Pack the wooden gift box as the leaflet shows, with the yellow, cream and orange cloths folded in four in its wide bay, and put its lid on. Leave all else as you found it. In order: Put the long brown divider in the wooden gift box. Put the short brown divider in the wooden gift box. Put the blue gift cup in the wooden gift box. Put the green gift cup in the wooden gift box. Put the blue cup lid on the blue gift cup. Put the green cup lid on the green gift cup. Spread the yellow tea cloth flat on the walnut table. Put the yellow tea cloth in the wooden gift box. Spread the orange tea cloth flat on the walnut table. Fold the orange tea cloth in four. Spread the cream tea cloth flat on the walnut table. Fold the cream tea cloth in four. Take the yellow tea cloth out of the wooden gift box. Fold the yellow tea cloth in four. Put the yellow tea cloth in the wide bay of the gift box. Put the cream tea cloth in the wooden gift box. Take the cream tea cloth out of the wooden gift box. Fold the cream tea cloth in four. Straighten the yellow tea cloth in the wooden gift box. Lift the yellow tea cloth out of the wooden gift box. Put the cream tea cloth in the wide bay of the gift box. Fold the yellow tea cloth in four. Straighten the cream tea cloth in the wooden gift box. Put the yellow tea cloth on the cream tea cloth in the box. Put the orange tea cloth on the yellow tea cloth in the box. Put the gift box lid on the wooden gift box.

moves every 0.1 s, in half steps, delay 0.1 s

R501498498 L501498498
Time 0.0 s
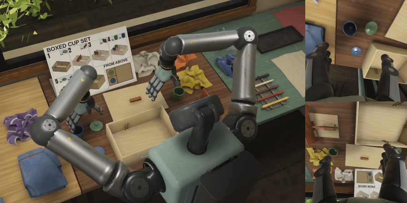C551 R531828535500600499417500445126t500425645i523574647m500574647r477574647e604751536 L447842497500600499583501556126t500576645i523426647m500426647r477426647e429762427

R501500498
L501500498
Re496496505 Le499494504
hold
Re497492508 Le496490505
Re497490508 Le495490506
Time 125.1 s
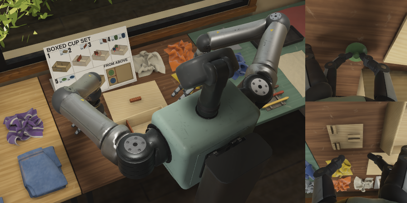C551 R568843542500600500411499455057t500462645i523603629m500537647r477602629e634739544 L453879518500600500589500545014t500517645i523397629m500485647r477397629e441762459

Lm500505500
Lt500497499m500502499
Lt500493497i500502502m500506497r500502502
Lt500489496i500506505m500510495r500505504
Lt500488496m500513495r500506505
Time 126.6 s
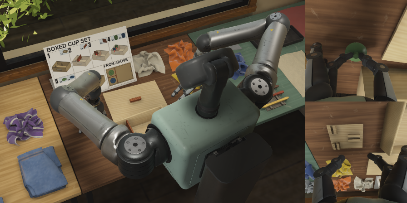C551 R568843542500600500411499455057t500462645i523603629m500537647r477602629e634739544 L453874518500600500589500545010t500515645i523413641m500486646r477418643e439759458

L500438497
L501434496i500501500r500503501
L501430498i500504502
L505436494
L514448488i500505502m500513495
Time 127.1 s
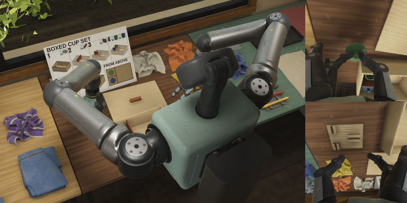C551 R568843542500600500411499455057t500462645i523603629m500537647r477602629e634739544 L454856518500600500589500545010t500515645i523417643m500486646r477422645e436748455

L529464479
L544482471i500503501
L553492465i500503501e498490496
L555498462
L558500459
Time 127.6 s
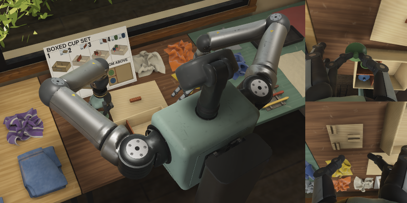C551 R568843542500600500411499455057t500462645i523603629m500537647r477602629e634741544 L466852510499600500589500545010t500515645i523422645m500486646r477422645e434745453

L557496463
L554500464
L548502469
L539506473
L533508478
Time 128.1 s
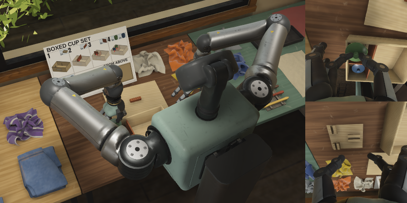C551 R568843542500600500411499455057t500462645i523603629m500537647r477602629e634740544 L478852502499600500589500545010t500515645i523422645m500486646r477422645e435745453

L524508483
L518508486
L512504491
hold
hold
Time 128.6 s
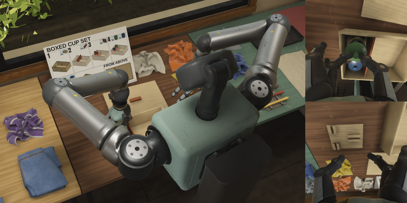C551 R568843542500600500411499455057t500462645i523603629m500537647r477602629e634740544 L484854499499600500589500545010t500515645i523422645m500486646r477422645e436748455

hold
L500504497
L501508498
L504514498
L504518498
L502520497
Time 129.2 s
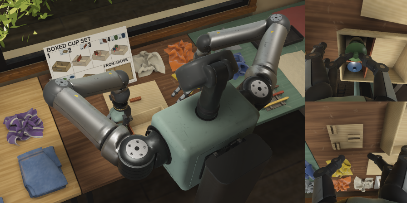C551 R568843542500600500411499455057t500462645i523603629m500537647r477602629e634740544 L484857499500600500589500545010t500515645i523422645m500486646r477422645e437750456

L502518497
L502516497
L501512498
L500510497
L500506497
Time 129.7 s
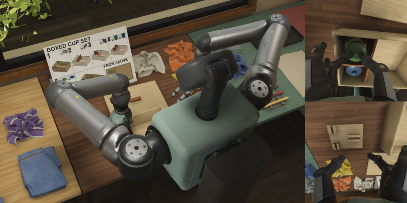C551 R568843542500600500411499455057t500462645i523603629m500537647r477602629e634740544 L485862499500600500589500545010t500515645i523422645m500486646r477422645e437753457

hold
hold
L497498500
hold
L497502500
L497504500
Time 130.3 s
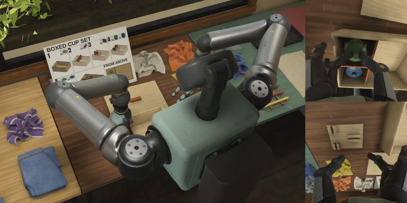C551 R568843542500600500411499455057t500462645i523603629m500537647r477602629e634740544 L485862500500600500589500545010t500515645i523422645m500486646r477422645e437753457

L498506499
L500506497
L500506497
L500506497
L500506497
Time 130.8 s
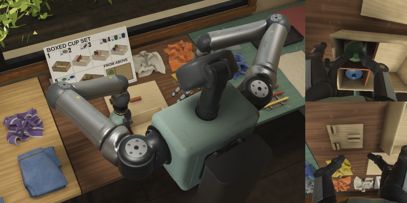C551 R568843542500600500411499455057t500462645i523603629m500537647r477602629e634740544 L484864500500600500589500545010t500515645i523422645m500486646r477422645e438754457

L500508497
L500510497
L500512497
hold
hold
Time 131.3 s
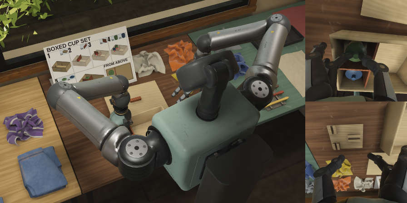C551 R568843542499600500411499455057t500462645i523603629m500537647r477602629e634740544 L484864500499600500589500545010t500514645i523422645m500486646r477422645e438755457

L498508496
L499504494
L501500496
L500496497
hold
hold
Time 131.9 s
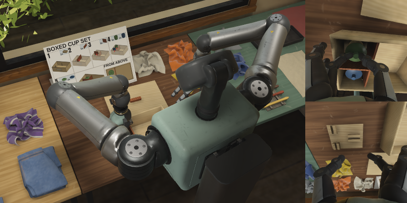C551 R568843542500600500411499455057t500462645i523603629m500537647r477602629e634740544 L484864500499600500589500545010t500514645i523422645m500486646r477422645e438754457

hold
Lt500496499m500507498
Lt500499500m500501500
Lt500501500m500499500
hold
Lt500501499m500499499
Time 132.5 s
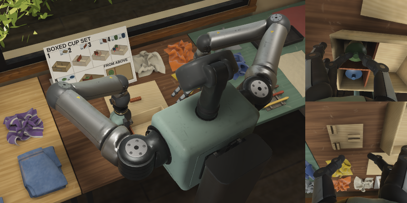C551 R568843542500600500411499455057t500462645i523603629m500537647r477602629e634740544 L484864500500600500589500545013t500516645i523422645m500485647r477422645e438754457

Lt500502500i500498499m500499500r500498499
Lt500505500m500496500
Lt500504500
Li500493497m500498500r500493496
Li500485492r500485492
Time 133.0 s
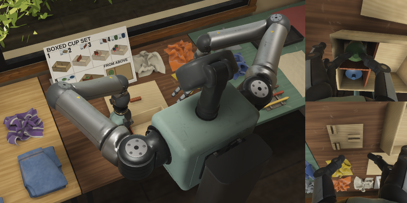C551 R568843542500600500411499455057t500462645i523603629m500537647r477602629e634740544 L484864500500600500589500545021t500520645i523420644m500481647r477419644e438754457

Li500484490r500483490
Li500485490r500485490
Li500490492r500491493
Li500493495r500494495
hold
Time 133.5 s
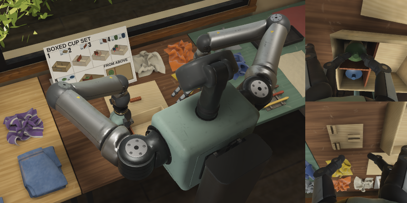C551 R568843542500600500411499455057t500462645i523603629m500537647r477602629e634740544 L484864500500600500589500545021t500520645i523400631m500481647r477400631e438754457

L500490497i500498498r500498498
L500474497i500499499
L500460497
L501450496
L501446496
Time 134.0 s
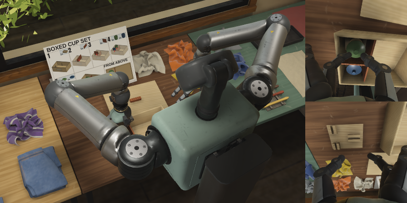C551 R568843542500600500411499455057t500462645i523603629m500537647r477602629e634740544 L484856500500600500589500545021t500520645i523398629m500481647r477398629e437749456

L500444497
L500450497
L500462497
L500476497
hold
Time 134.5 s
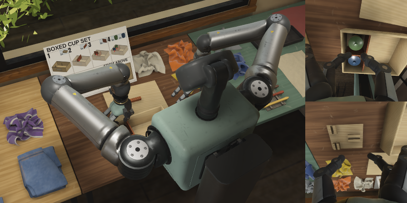C551 R568843542500600500411499455057t500462645i523603629m500537647r477602629e634740544 L484845500499600500589500545021t500520645i523398629m500481647r477398629e436743454

hold
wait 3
L502498497
hold
hold
hold
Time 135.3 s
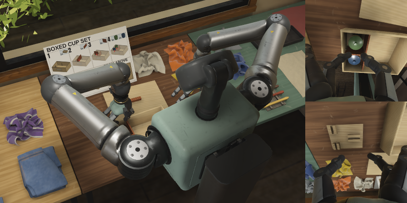C551 R568843542500600500411499455057t500462645i523603629m500537647r477602629e634740544 L485845500499600500589500545021t500520645i523398629m500481647r477398629e436742454

B500497499
B500490497
B501479494
B502468491
B502457487
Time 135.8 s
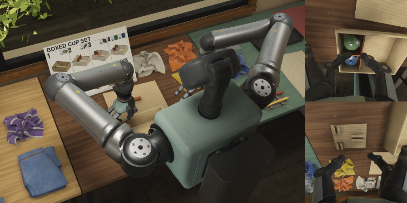C551 R576843546500600500410500456057t500462645i523603629m500537647r477602629e643740548 L492845505500600501590500544021t500520645i523398629m500481647r477398629e443742461

B501450485
B501445484
L502498497 B502442483
B502439482
B502441482
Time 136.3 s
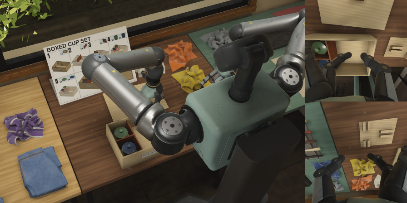C551 R610843563500600500407499462057t500462645i523603629m500537647r477602629e677740559 L524845528500600500593500538021t500520645i523398629m500481647r477398629e472742486

B502444483
B502447484
B501456487
B501465489
B501474492
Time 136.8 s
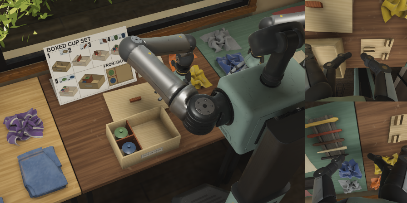C551 R641843575499600499405499467057t500462645i523603629m500537647r477602629e706740568 L553845545499600500595501532021t500520645i523398629m500481647r477398629e497743506

B501485496
hold
hold
hold
hold
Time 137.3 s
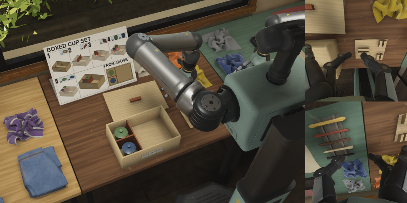C551 R644843576500600500405500468057t500462645i523603629m500537647r477602629e710740569 L555845547500600500595500532021t500520645i523398629m500481647r477398629e501743509

hold
hold
hold
hold
hold
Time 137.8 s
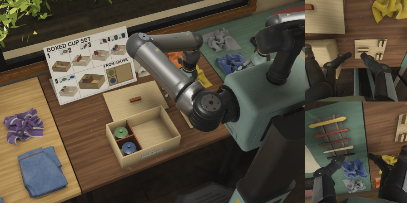C551 R645843577499600500405499468057t500462645i523603629m500537647r477602629e710740569 L556845547499600500595500532021t500520645i523398629m500481647r477398629e501743509

Rt500499501i500499501m500501500r500500501
Rt500492503i500494505m500508502r500494505
Rt500478504i500484512m500520503r500484512
Rt500468501i500477515m500531501r500477515
Rt500470498i500477513m500530498r500483510
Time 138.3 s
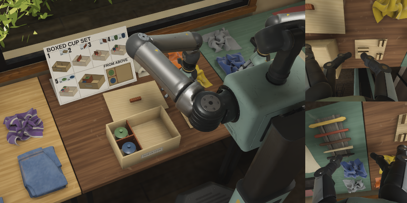C551 R644843577499600500405499468092t500445649i523590639m500555650r477586642e710740569 L556845547499600500595500532021t500520645i523398629m500481647r477398629e501743509

Ri500484508m500519497r500492504
Rt500490497
Rr500503497
Rr500505497
Lt500502500m500498500
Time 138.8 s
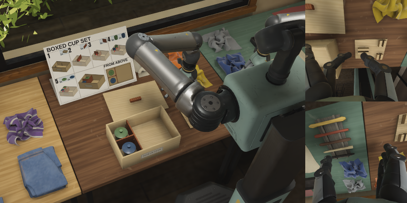C551 R644843577499600500405499468126t500426646i523575647m500573647r477573649e710740569 L556845547499600500595500532021t500520645i523398629m500481647r477398629e501743509

Lt500513504i500506505m500488504r500506505
Lt500528505i500516511m500468504r500516511
Lt500543502i500524515m500458502r500524515
Lt500545497i500523513m500460497r500523513
Lt500534495m500473496
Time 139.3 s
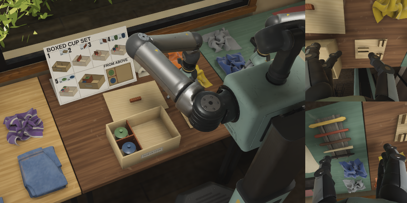C551 R644843577499600500405499468126t500425645i523574647m500573647r477573649e710740569 L556845547499600500595500532083t500549650i523415641m500448651r477415641e501743509

Lm500484496
Lt500510497
hold
R498498499500498500500t500503500i500497500m500498500r500498498 L500500497500498500500t500499499i500504500m500502499r500503500
R496500499500496500500t500506500i500493500m500494500r500494498 L500500500500494500500t500494500i500507500m500506500r500507500
